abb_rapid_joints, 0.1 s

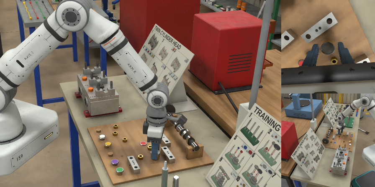R joints -23 39 102 0 39 5, 563 209 29, 0 1 -100, 29 -96 0, 44. Torso joints 491. Base. Camera 1042 -884 871, -40 80 -46, 89 46 2
MoveAbsJ [-22.5,39.3,101.8,0.4,38.7,5.2], vmax, fine, tool0;
g_MoveTo 43.9;
Set_torso [491.3];
Set_base [0.0,0.0,0.0];

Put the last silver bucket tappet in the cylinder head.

g_MoveTo 5.7;
Set_base [0.3,0.0,0.0];
